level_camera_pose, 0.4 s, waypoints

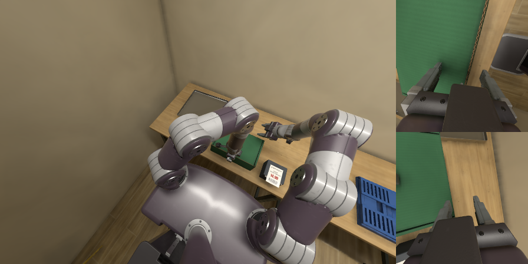R 401 705 432, -19 81 55, 45 -43 78, 53. L 222 798 314, 21 96 19, -47 27 -84, 93. Base. Camera 893, 0 86 51, 100 0 0
R600676358481581555545457578053 L556699328521596519453527416093 B500500500

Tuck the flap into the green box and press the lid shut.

R607671330491577563542446573040 L556700328521596518452526416093
